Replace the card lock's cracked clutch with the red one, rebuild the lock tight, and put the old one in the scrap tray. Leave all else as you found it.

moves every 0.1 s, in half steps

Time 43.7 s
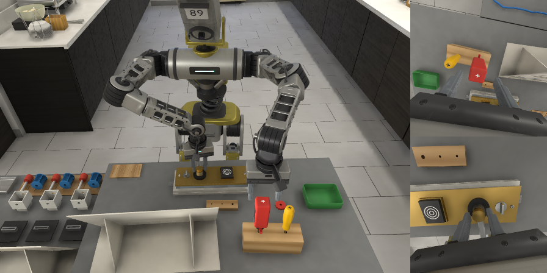C539 R482718471500600501400500493034e419627473 L531676398500600500400500506066e558616464

R500500500500616500500
R500500500500616500500e500500500
R500500500500616500500
R500500500500616500500e498496501
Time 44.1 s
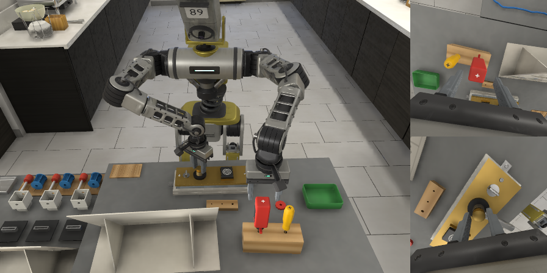C539 R482718471501600501431500573034e419627473 L531676398500600500400500506066e558616464

R500500500500616500500
R500500500501616502500
R500500500501616502500e502502499
R500500500500616500500
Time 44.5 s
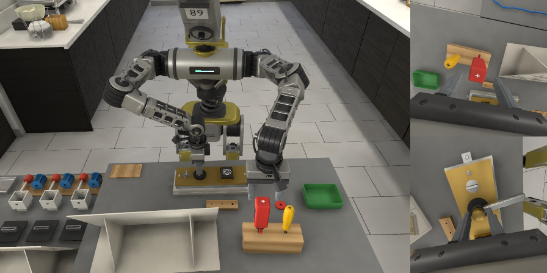C539 R482718471500600500512499599034e419627473 L531676397500600500400500506066e558616464

R500500500500616500500
R500500500500616500500e500500500
R499500498500616500500
R500500500500616500500e504500500
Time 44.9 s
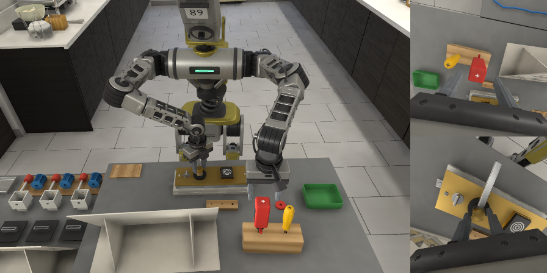C539 R482718471500600500584500554034e419628473 L531676398500600500400500506066e558616464

R500500500501616502500
R500500500500616500500
R500500500500616500500e500500500
R500500500500616500500
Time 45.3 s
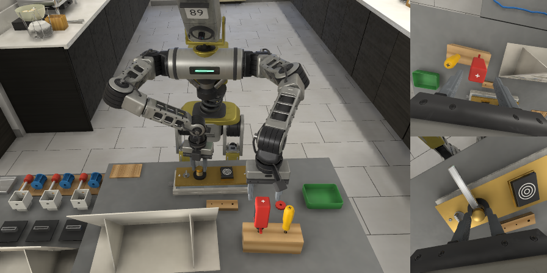C539 R482718471500600500595500470034e419628473 L531676398500600500400500506066e558616464

R500500500500616500500
R498500501500612500500e496504500
R500500500500594500500
R500500500500572500466
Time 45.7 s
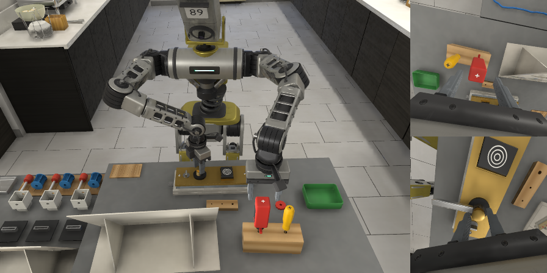C539 R482718471500600500544500410034e418629473 L531676398500600500400500506066e558616464

R500500500500540500500
hold
hold
hold
hold
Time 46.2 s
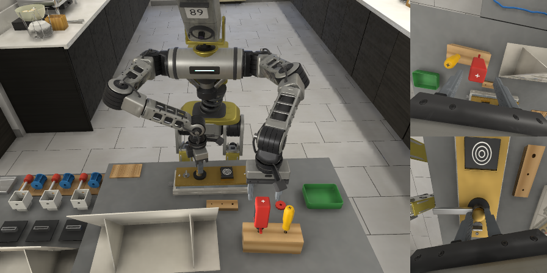C539 R482718471500600500528500404026e418630473 L531676398500600500400500506066e558616464

R500500500500472500500e504494500
R500500500500440500500
R500500500500414500500
R500500500500394500500e504496500
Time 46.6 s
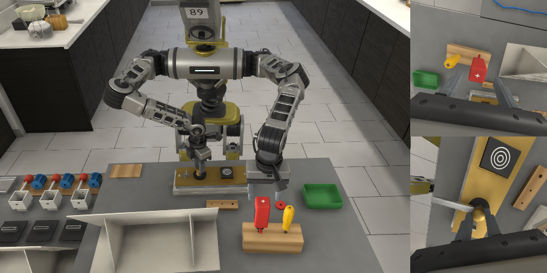C539 R482718471500600500563500422026e418629473 L531676398500600500400500506066e558616464

R500500500500386500500
R500500500500384500500
R500498500500384500500e498494501
R500498500500382500500
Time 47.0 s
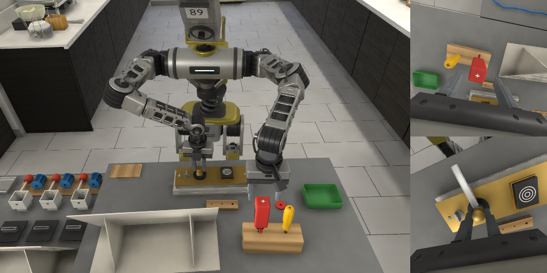C539 R482718471500600500600500498026e419628473 L531676397500600500400500506066e558616464

R500498500500382500500e503492501
R500498500500384500500
R500498500500384500500
R500498500500384500500e500496500
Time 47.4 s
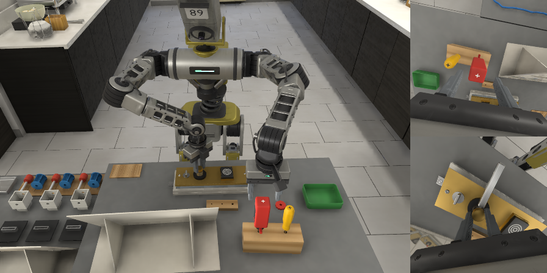C539 R482718471500600500565500576026e419628473 L531676397500600500400500506066e558616464

R500498500500382500500
R500498500500382500500
R500498500500384500500e503494501
R500496500500384500500
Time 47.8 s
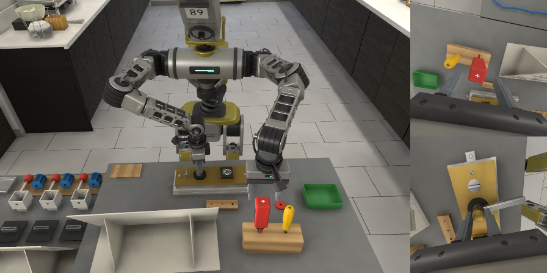C539 R482718471501600501482500598026e419627473 L531676398500600500400500506066e558616464

R500496500500382500500
R500496500500382500500e500498500
R500498500500384500500
R500498500500386500500e504494500
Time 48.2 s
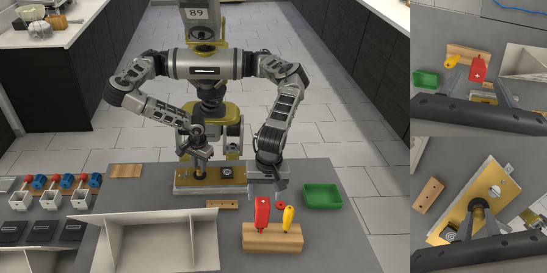C539 R482717471500600501413500549026e419627473 L531676397500600500400500506066e558616464

R500498500499404498500
R500498500499428498500
R500500500500460500500
hold
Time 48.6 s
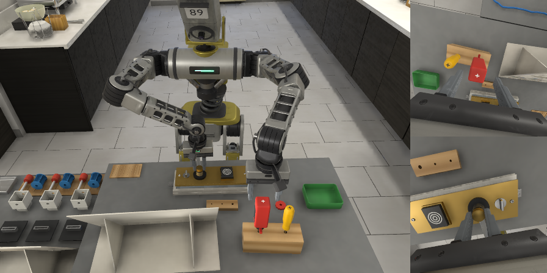C539 R482717471500600501400500496026e419627473 L531676398500600500400500506066e558616464

R500500500
R500500500500500500500
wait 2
R500502500 L502502508
R500502500500500500512 L503504514
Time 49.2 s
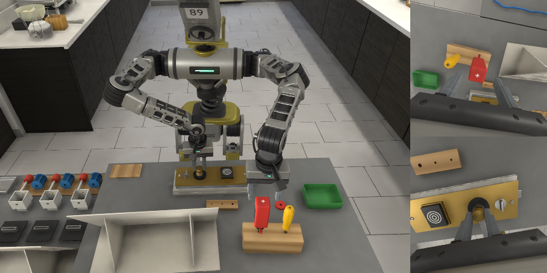C539 R482717471500600501400500495026e419627473 L531676398500600500400500506066e559616464

R500502500 L503502510
hold
hold
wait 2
R500502500
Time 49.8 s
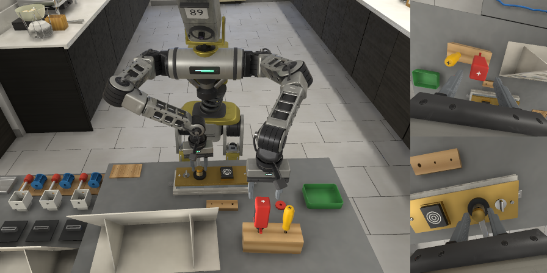C539 R482717471500600501400500495038e419627473 L532676399500600500400500506066e561615465

R500510500
R500520500
R500524500
R500522500
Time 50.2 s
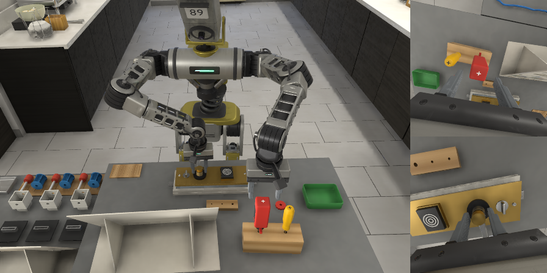C539 R482721471500600501400500495038e420629473 L532676399500600500400500506066e561615465

R500514500
hold
hold
R500500500500500500462
